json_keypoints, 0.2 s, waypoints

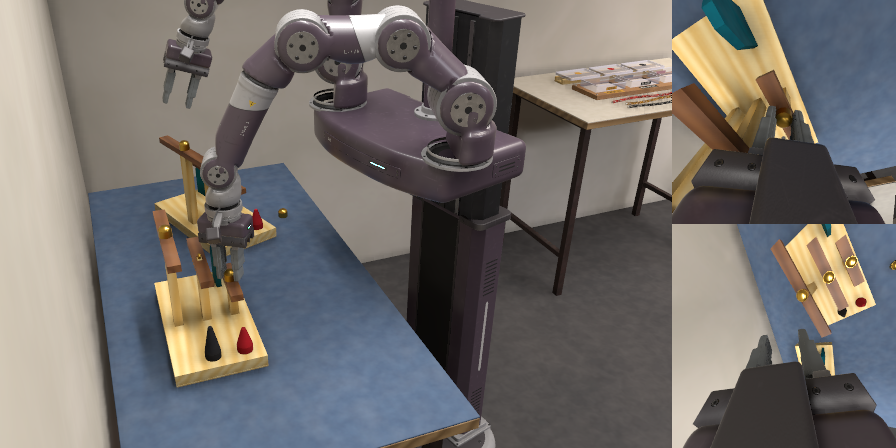R 353 -398 363, 28 -20 -94, -89 31 -33, 40. L 431 -38 122, 0 0 -100, -65 76 0, 24. Base. Camera 905 1009 845, -50 -72 -48, -82 58 -1
{"right": {"points": [319.8, -374.2, 476.0, 379.8, -407.5, 373.1, 326.3, -388.7, 353.3]}, "left": {"points": [431.0, -37.9, 242.0, 416.5, -21.1, 122.0, 445.1, -54.8, 122.0]}, "base": [0.0, 0.0, 0.000]}

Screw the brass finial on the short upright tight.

{"right": {"points": [320.1, -374.3, 475.9, 380.1, -407.6, 373.0, 326.6, -388.7, 353.2]}, "left": {"points": [431.7, -38.3, 242.0, 410.9, -13.5, 122.1, 451.9, -62.9, 122.0]}}
